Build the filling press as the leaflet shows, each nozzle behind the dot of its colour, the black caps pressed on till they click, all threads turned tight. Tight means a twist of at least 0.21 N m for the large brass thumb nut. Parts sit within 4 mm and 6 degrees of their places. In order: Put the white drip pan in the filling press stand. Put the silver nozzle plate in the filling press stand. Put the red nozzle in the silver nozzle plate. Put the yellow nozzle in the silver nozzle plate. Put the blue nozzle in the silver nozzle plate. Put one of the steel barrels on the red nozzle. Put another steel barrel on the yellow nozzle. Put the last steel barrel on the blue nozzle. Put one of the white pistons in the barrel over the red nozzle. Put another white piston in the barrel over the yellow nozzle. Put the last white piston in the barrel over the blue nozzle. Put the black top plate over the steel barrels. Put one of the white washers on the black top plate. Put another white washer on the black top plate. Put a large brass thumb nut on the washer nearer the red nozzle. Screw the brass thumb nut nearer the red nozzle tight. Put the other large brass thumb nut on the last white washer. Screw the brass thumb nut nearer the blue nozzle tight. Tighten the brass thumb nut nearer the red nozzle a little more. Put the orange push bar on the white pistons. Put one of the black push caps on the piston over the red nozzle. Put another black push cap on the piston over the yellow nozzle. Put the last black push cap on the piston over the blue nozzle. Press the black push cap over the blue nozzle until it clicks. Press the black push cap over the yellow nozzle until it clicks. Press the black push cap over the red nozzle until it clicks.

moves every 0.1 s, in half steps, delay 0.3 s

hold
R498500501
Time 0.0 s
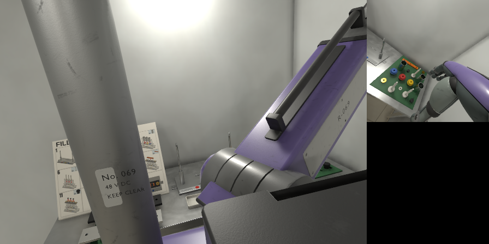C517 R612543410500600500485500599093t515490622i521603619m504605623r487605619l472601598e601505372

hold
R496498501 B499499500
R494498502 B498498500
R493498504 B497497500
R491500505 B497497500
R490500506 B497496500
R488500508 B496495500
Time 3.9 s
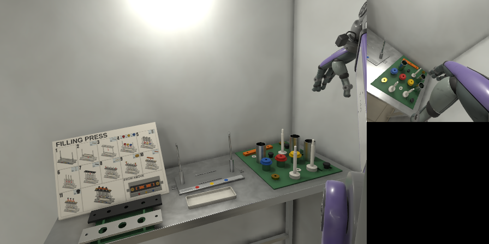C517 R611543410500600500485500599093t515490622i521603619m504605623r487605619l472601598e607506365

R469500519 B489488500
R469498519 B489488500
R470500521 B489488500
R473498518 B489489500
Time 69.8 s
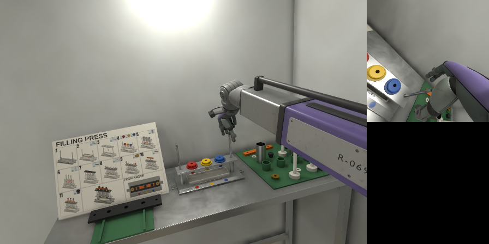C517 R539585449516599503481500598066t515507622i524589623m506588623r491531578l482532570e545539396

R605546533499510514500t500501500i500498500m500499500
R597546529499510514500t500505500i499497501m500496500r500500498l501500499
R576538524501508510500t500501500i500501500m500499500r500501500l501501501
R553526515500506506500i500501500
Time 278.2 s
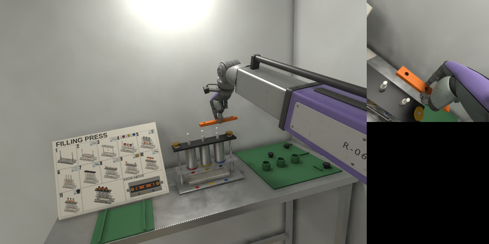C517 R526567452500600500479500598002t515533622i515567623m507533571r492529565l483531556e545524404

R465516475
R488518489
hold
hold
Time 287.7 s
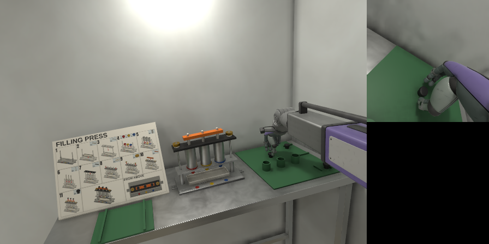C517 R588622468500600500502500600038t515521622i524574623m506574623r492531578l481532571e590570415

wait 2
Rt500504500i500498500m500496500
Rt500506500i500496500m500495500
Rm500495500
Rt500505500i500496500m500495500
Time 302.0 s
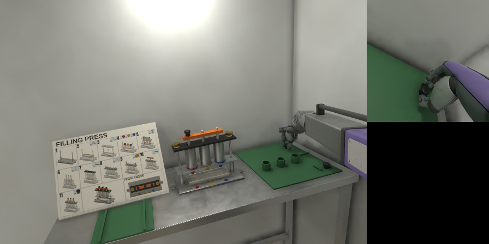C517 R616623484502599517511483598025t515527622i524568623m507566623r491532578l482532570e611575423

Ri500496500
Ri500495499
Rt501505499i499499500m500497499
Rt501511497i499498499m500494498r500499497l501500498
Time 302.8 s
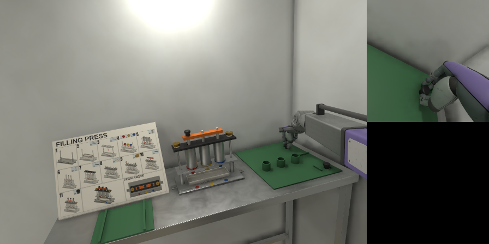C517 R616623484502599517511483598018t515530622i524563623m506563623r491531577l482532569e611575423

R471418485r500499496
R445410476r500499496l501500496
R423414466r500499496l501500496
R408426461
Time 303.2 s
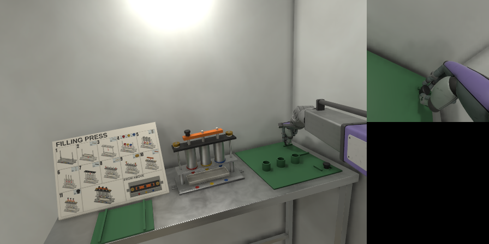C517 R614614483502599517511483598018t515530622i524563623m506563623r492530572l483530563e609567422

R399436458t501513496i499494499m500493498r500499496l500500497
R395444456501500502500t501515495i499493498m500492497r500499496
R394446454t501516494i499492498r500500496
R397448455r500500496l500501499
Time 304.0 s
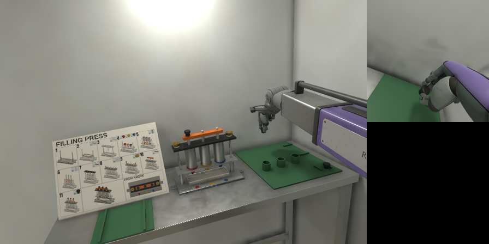C517 R579590469502598518511482598017t515531622i524562623m506563623r492529565l483531557e582549408

R395446456
R395448456
R395448456
R398450456
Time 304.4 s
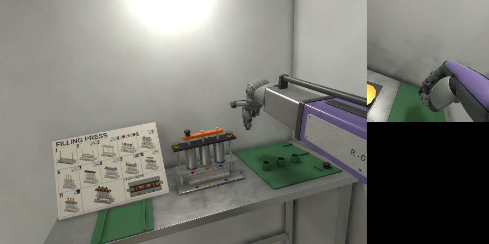C517 R556580460502598518511482598017t515531622i524562623m506563623r492528564l483531556e561539399

R397448455
R395448456
R397448457
R399458458
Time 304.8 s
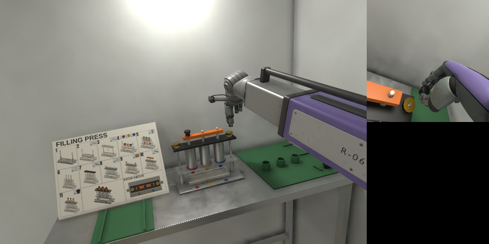C517 R538571453502598518511482598017t515531622i524562623m506563623r492528564l483531556e548533393

R401474456
R419498465
R452520478
R485528492
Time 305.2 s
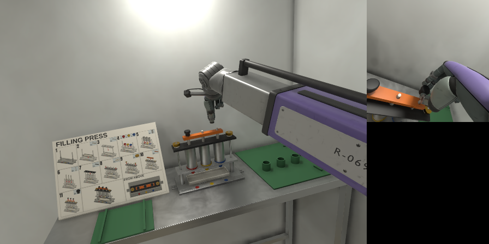C517 R515562443502598518511482598017t515531622i524562623m506563623r492528564l483531556e526524385

R500518497501500502500t501513496i499494499
R502504499t501511497i499495499m499494498
hold
hold
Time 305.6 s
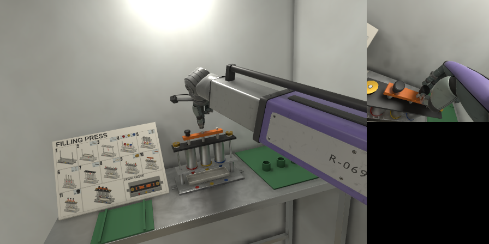C517 R509566441502598518511482598017t515531622i524562623m506563623r492528564l483531556e521528383

Ri499496499
hold
R504498499
R507498499
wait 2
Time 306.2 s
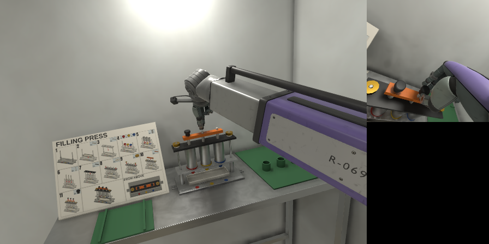C517 R509566441502598519511481598017t515530622i524562623m506562623r492528564l483531556e521528383

hold
R502496499496500501500
R502496499493500501500
R501496502491500502500
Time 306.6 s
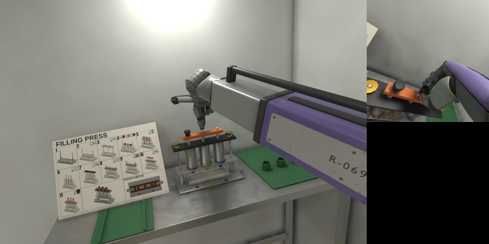C517 R509566441502598519511481598017t515530622i524562623m506562623r492528564l483531556e522528383

R503498500493500501500
hold
R503498497497500500500
hold
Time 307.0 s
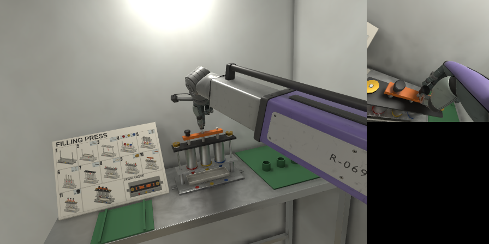C517 R509566441501599514511486598017t515530622i524562623m506562623r492528564l483531556e521526385

hold
R503504500
R503508500
R504512499
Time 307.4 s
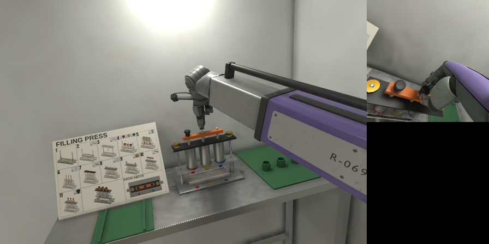C517 R509566441501599512511488599017t515530622i524562623m506562623r492528564l483531556e521526385

R503510497
R503510497
R502508499
Rt500511496
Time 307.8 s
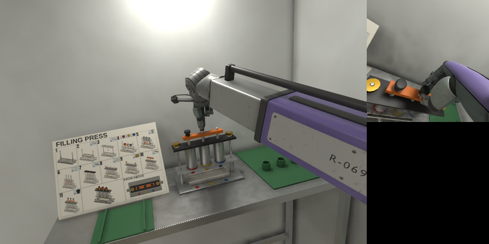C517 R509568441501599512511488599017t515530622i524562623m506562623r492528564l483531556e521527386

hold
hold
R504500499t500509497i500497499m500495498
Rt500503500i500499500m500498500r500500499
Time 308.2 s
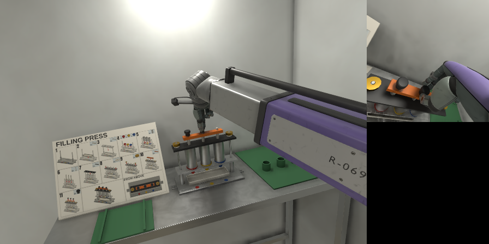C517 R509570441501599512511488599017t515530622i524562623m506562623r492528564l483531556e521529385

R503500497t501500500i500501500m500501500r500500501
R502500499t500499500r499500500
Ri500501500r500500499
Rt500499500i500501500m500501500r500500499
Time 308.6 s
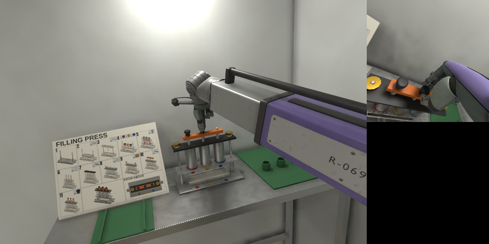C517 R509570441501599512511487599019t514529622i524562623m506563623r492528564l483531556e521529385

R504496499t500497500i500504500m500504500
R504492499t500493500i500508500m500508500r500500503l500500504
R504474499t500492500i500510500m500509500r500499505
R510460496500502500500t501495500r499502509l500500509
R546470495500510500500m501503500l500499507
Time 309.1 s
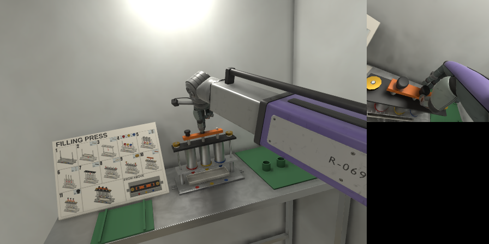C517 R509570441501599512511488599024t514527622i524565623m506566623r492528565l483531557e521529386

R584494493498518501500r500501504l500501508
R613520492496524501500r500501503l500501506
R620532491496528501500r500501503l500502504
R621538490497528500500
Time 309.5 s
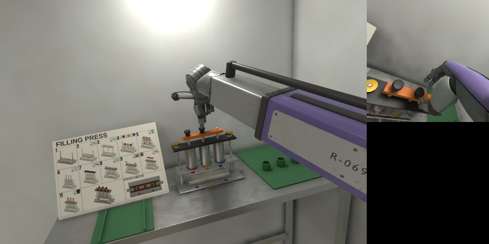C517 R514565441502599512515488598038t515521622i524574623m506574623r491530574l482530565e526525385

R620538491497528500500r500501502l500501502
R621536490497528500500
R621538490496528501500
R621538490496528501500
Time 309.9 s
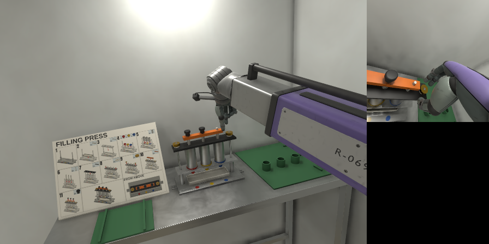C517 R533571439502599510530490595038t515521622i524574623m507574623r492531577l482532569e537529384

R620538491496526501500
R620538491497526500500
R621538490497528500500
R618538490497528500500
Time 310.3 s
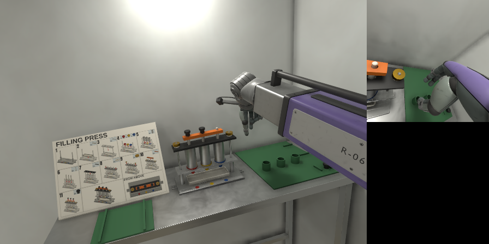C517 R556578437503600507547493588038t515521622i524574623m507574623r492532578l482532570e552535384

R618536490497528500500
R621538490497528503500
R623538491497528503500
R620538491498526501500
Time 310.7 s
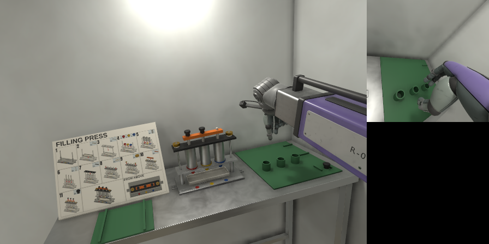C517 R579586436503600504562495578038t515521622i524574623m507574623r492532578l482532570e567541385

R617540491497526500500
R617546491497526500500
R613554492498526501500
R597566493498522501500
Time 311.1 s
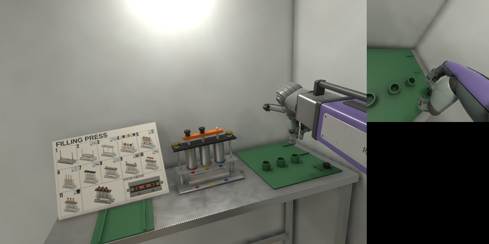C517 R602594434501600502575498566038t515521622i524574623m507574623r492532578l482532570e583547387

R578576493498518501500
R549568495500512500500
R524552497
R507528499
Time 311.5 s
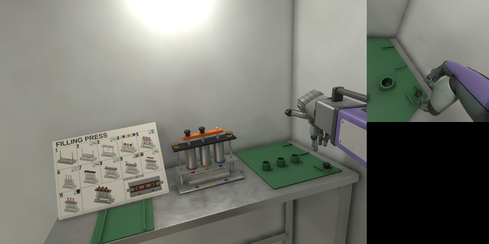C517 R625606432500600500586500551038t515521622i524574623m507574623r492532578l482532570e601558390

hold
hold
hold
hold
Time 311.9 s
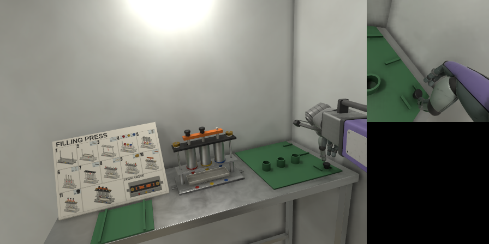C517 R630615432500600500588500548038t515521622i524574623m507574623r492532578l482532570e604564390

hold
R499498498
hold
R499500498
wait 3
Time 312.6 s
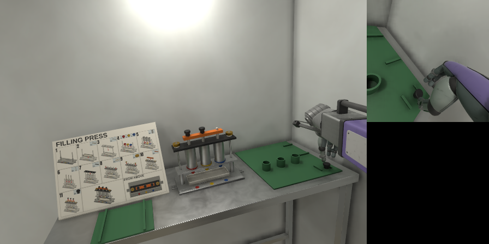C517 R630615432500600500588500548038t515521622i524574623m507574623r492532578l482532570e603564390

R499510498
R499524498
R499534498
R502534499
R502524499
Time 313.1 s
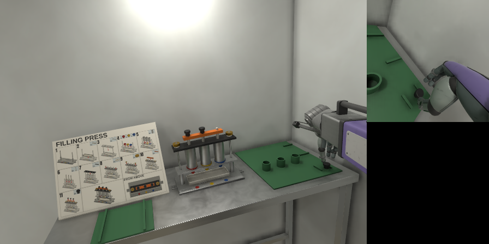C517 R629617432500600500588500548038t515521622i524574623m507574623r492532578l482532570e603566390

R502516499
hold
hold
hold
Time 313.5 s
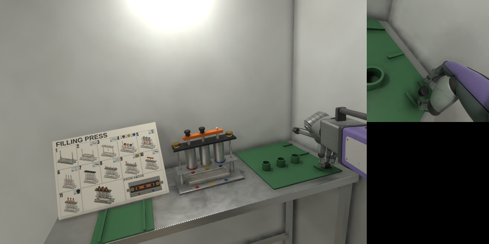C517 R630622432500600500588500548038t515521622i524574623m507574623r492532578l482532570e603570390

Rt500503500i500497500m500498500
Rt500506500i500494500m500495500
Ri500494500m500495500
Rt500505500i500494500m500495500
Rt500505500i500494500m500495500
Rt500505500i500494500m500495500
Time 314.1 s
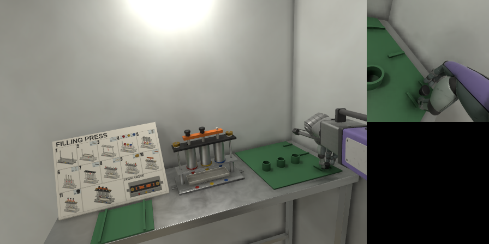C517 R630623432500600500588500548031t515524622i524570623m507571623r492532578l482532570e603570390

Rt499505500i500494499m500495500
Rt499500500i500494499m500494500
Ri500499500m500497500
Rt501509497i499498499m500498498r500499499l501500500
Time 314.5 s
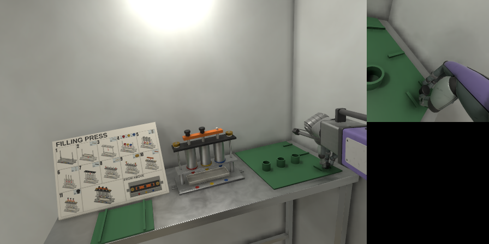C517 R630623432500600500588500548021t516529622i524564623m506565623r492532578l482532570e603570390

Rt502517494i499496499m499497497r500499496l501499496
Rt502516495m499496498l502499496
R499496498t502513496i499494499m500494498r500499496
R492484499500498500500t501511497r500499496l502500496
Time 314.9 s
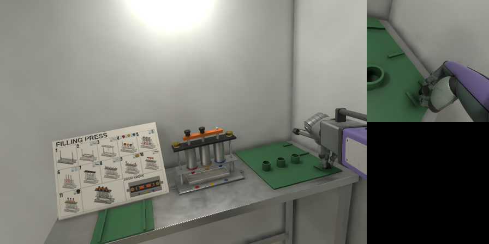C517 R630623432500600500588500548019t515528623i524562623m507562623r492531578l482532570e603570390

R477468501500494500500i498492498r500499496l501499496
R449454505500488500500r500499496
R423448509500482500500i498494499r500499496l501499496
R403442510498478501500
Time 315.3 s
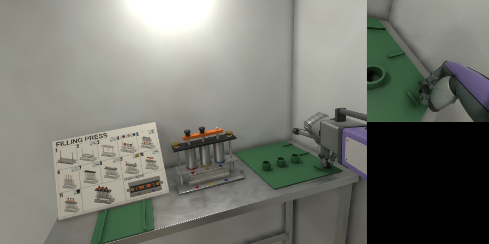C517 R629622432500600500588500548017t515532622i524563623m506564623r492530574l483531566e603570390

R397442510498476501500t502513496i499493499r500499496l501500497
R396440511500474500500t502514495i499492498m499493497r500499496l500500498
R396440511501474502500t502516494i499492498m499492497r500499496
R396440511501474502500t502517494i499491498r500500496l500501499
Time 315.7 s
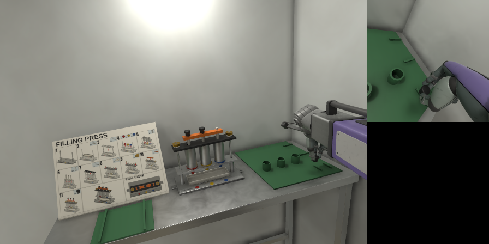C517 R616613433500600500582500557017t515531622i523563623m507563623r492529570l484530561e593562389

R396438511500474503500l500501499
R396438511498474501500l500501499
R396440511498476501500
R397440510501476502500i498492498r499500497
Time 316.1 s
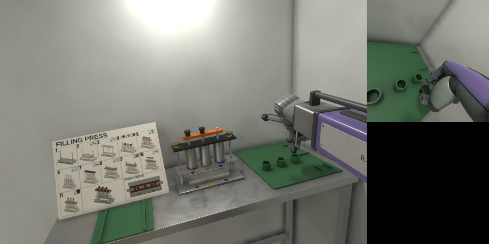C517 R595601436500600500571500570017t515531622i524563623m506563623r492528567l483530558e579552388

R396440511501474502500
R397440510500474503500
R396440511500474503500
R396440511500474503500
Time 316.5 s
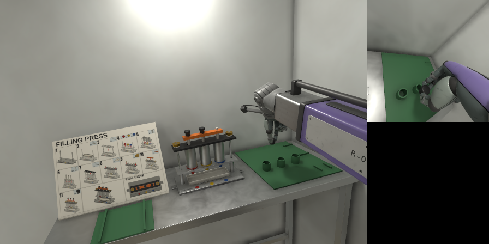C517 R572588438500600500557500582016t515531622i524562623m506563623r492528565l483531557e562540389

R399440511500474500500
R399438511500476500500
R396440511501476502500
R400446510500476503500
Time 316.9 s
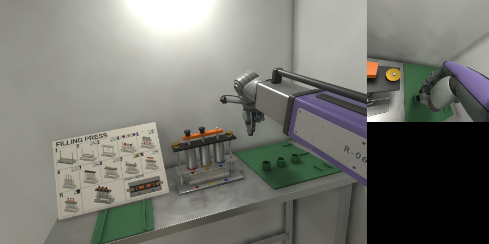C517 R552577441500600499542501591016t515531622i524562623m506563623r492528564l483531556e549531391

R407456509500476503500
R433480508500482503500
R461504504501490502500
R487512501
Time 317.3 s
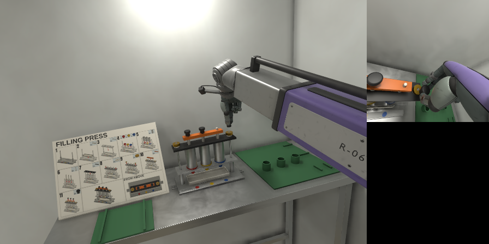C517 R534567443500600499528501596016t515531622i524562623m506563623r492528564l483531556e539523393

R497506497
R503500497
hold
hold
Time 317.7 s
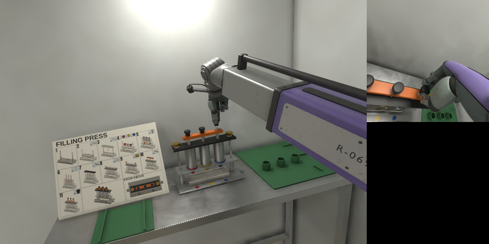C517 R524566444500600500520501598016t515531622i524562623m506563623r492528564l483531556e532522394

hold
hold
R504498499
R506498498
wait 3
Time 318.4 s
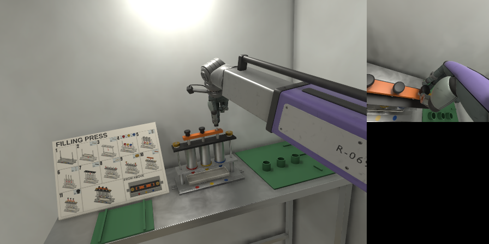C517 R524566444499600500520500598016t515531622i524562623m506563623r492528564l483531556e532523394

R502502499
R500506497t501516495i498491498
R500510497
R502510499
R502510499
R503510497
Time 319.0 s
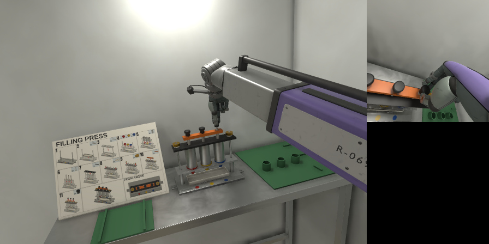C517 R524567444499600500520501598016t515531622i524562623m506563623r492528564l483531556e533523394

R503506497
hold
hold
R502500499t502513496i499494499m500495498r500500499
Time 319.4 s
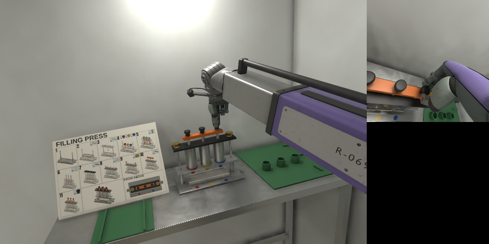C517 R524570444499600500520500598016t514531622i523561623m506562623r492528564l483531556e532526394

Rt501504499i500498500m500498500
Rt500499500i500501500m500501500r500500499l500500499
Rr499500500l499500500
Ri500501500r499500500l500500501
Rt500499500i500501500m500501500r500500501l500500501
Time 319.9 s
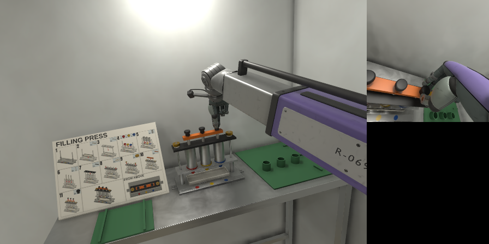C517 R524570444499600500520500598017t514530622i524562623m506563623r492528564l483531556e532526394

Rt500497500i500503500m500503500r501500500
R504492499t500494500i500509500m500508500r500500503l500500502
R504478499t501492500i500511500m500511500r500501506l501499506
R503460497500504500500t501494500m500508500l500500510
R505446496500514500500t501497500i500504500m500503500l500500506
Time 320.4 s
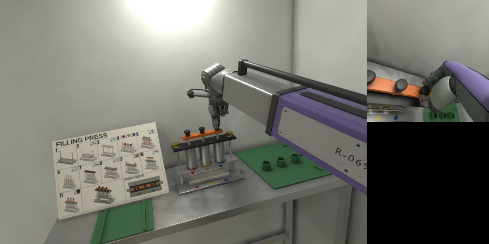C517 R524570444499600500520500598026t514526622i524566623m506567623r492528565l482531557e532526394

R505440493500524500500r500502505l500502508
R506450495502524499500r500502505
R505466496502518499500l500502506
R503482497r499501503l500501502
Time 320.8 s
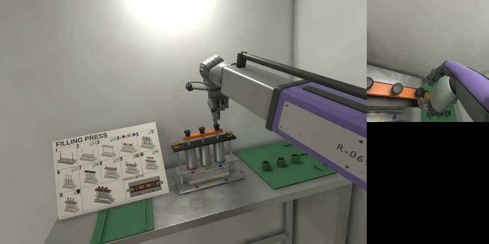C517 R524561443499600500528501596039t515521622i524574623m506574623r492530572l482531565e531518394

R503492497500504500500l500501502
hold
hold
R502498499
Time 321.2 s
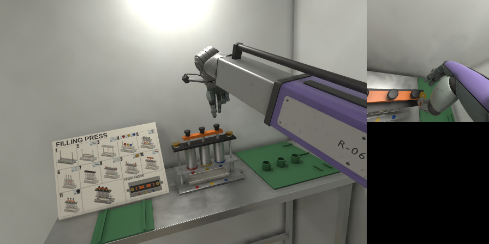C517 R525557443500600500536500593039t515520622i524574623m506574623r491532577l482532569e529515394

hold
hold
R502498499
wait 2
Rt504502500i500504500m500501500
Rt529516498i501518498m501512502r500501506l500500501
Rt548537487i502541490m500533501r497523531l498505513
Rt548555470i502554477m499559487r492571538l487535531
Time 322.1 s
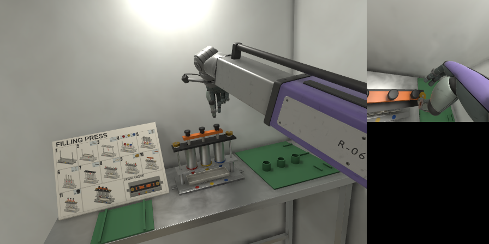C517 R525557443500600500536500593039t515521622i524575623m506574623r491532578l481533570e528514394

Rt522564457i502546474m498557479r492597515l478573521
Rt495554460r495587487l478580497
Rt486532476l488553485
Rt493510491i499500500m500503497l498519488
